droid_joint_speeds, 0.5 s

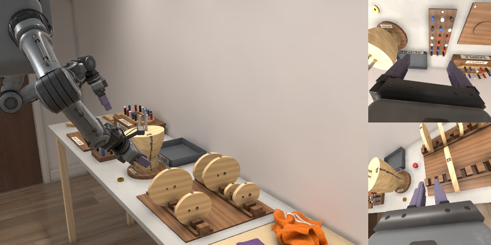R joints 16 73 -80 120 18 -24 -101, 368 -249 182, 66 35 -67, 17 -93 -33, 24. L joints -23 1 2 137 33 -94 -33, 336 300 260, 34 0 -94, 0 100 0, 94. Torso joints 610. Base. Camera 7 -1783 818, 30 90 -30, 94 -33 -4

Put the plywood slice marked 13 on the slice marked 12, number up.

[-0.05, -0.02, -0.04, -0.07, 0.22, -0.30, -0.51, 0.74, 0.00, 0.00, 0.00, 0.00, 0.00, 0.00, 0.00, 0.00, 0.000, 0.000, 0.000, 0.000]
